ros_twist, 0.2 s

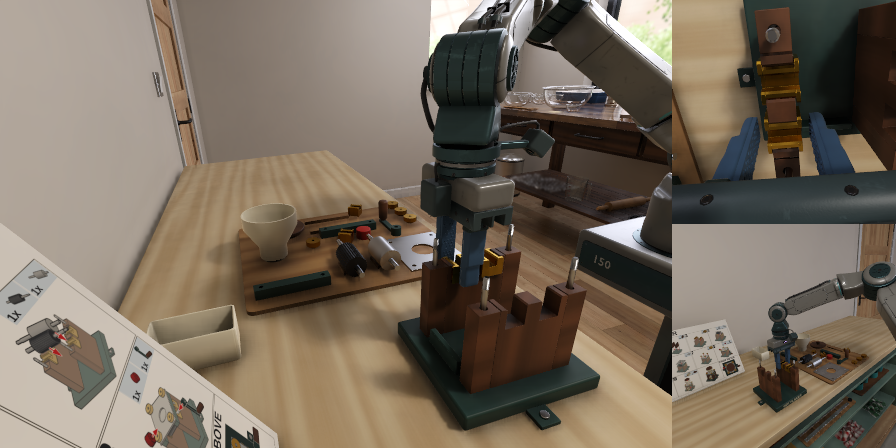R 576 38 112, -1 0 -100, 2 100 0, 40. Base. Camera 824 374 342, -25 -89 -39, -95 30 -6

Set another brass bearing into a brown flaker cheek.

twist: {linear: {x: 0.002, y: -0.005, z: 0.094}, angular: {x: 0.00, y: 0.00, z: 0.00}}
gripper: {position: 0.040}
cmd_vel: {linear: {x: 0.000, y: 0.000}, angular: {z: 0.00}}
